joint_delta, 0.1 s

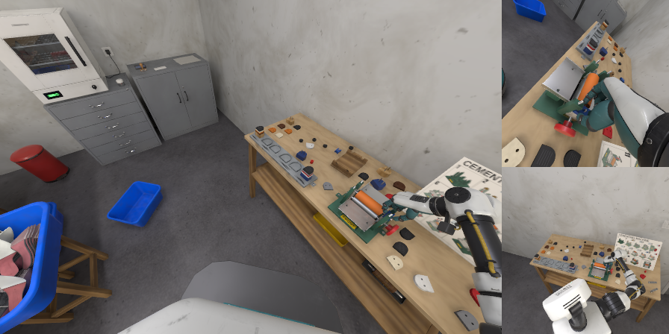R joints 13 50 85 76 -75 -51, 451 -460 126, 0 -3 -100, 70 71 -2, 12, tips 15 28 124, 15 66 125, 7 45 62, -10 43 56, -22 42 51. Torso joints 427. Base. Camera 69 9 727, 65 13 -75, 19 -98 0

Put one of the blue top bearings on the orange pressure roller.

R496506508504501506502t500501500i500503500r500499500l500500500 B500500500
